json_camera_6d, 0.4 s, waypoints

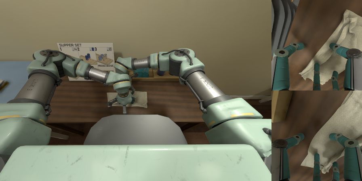R -71 -2 684, 0 54 84, 3 84 -54, 79, tips 0 -48 147, 41 24 147, -41 24 147. L -66 103 612, 0 59 81, -88 -39 28, 79, tips 0 48 147, 41 -24 146, -41 -24 146. Base. Head 0 55. Camera 591, 0 -56 -83
{"right": {"position": [-0.071, -0.002, 0.684], "rotation": [1.000, -0.024, 0.017, 0.030, 0.838, -0.544], "gripper": 0.079, "thumb": [0.000, -0.048, 0.147], "index": [0.041, 0.024, 0.147], "middle": [-0.041, 0.024, 0.147]}, "left": {"position": [-0.066, 0.103, 0.612], "rotation": [-0.479, 0.709, -0.518, -0.878, -0.389, 0.280], "gripper": 0.079, "thumb": [0.000, 0.048, 0.147], "index": [0.041, -0.024, 0.146], "middle": [-0.041, -0.024, 0.146]}, "base": [0.000, 0.000, 0.000], "head": [-0.005, 0.966]}

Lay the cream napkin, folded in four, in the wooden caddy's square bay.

{"right": {"position": [-0.070, 0.005, 0.694], "rotation": [1.000, -0.024, 0.019, 0.031, 0.839, -0.543], "gripper": 0.079, "thumb": [0.000, -0.048, 0.147], "index": [0.041, 0.024, 0.147], "middle": [-0.041, 0.024, 0.147]}, "left": {"position": [-0.066, 0.110, 0.622], "rotation": [-0.479, 0.710, -0.517, -0.878, -0.388, 0.281], "gripper": 0.079, "thumb": [0.000, 0.048, 0.147], "index": [0.041, -0.024, 0.146], "middle": [-0.041, -0.024, 0.146]}, "base": [0.000, 0.000, 0.000], "head": [-0.005, 0.966]}
